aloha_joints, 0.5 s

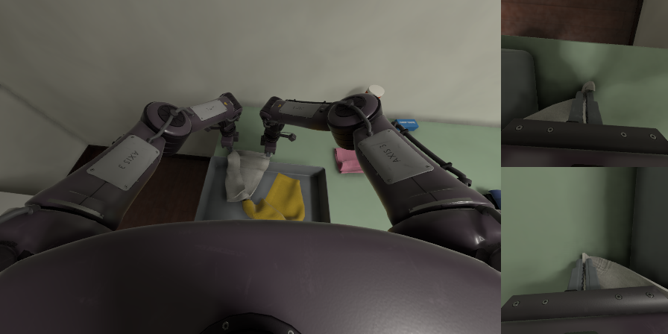R joints 78 2 -126 44 -56 18 58, 565 -90 23, -5 1 -100, -99 13 5, 3. L joints 75 -5 -130 29 -57 26 38, 592 98 26, -5 0 -100, 99 -12 -5, 5. Torso joints 813. Base. Head 0 62. Camera 121 0 724, 47 0 -89, 0 -100 0
[1.312, -0.079, -2.276, 0.503, -1.003, 0.453, 0.671, 0.04, 1.361, 0.034, -2.203, 0.775, -0.977, 0.318, 1.017, 0.03, 0.813, 0.000, 0.000, 0.000, 0.001, 1.082]

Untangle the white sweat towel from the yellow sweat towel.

[1.303, -0.084, -2.285, 0.490, -1.000, 0.456, 0.671, 0.00, 1.360, 0.023, -2.210, 0.758, -0.984, 0.326, 1.013, 0.25, 0.812, 0.000, 0.000, 0.000, 0.000, 1.082]
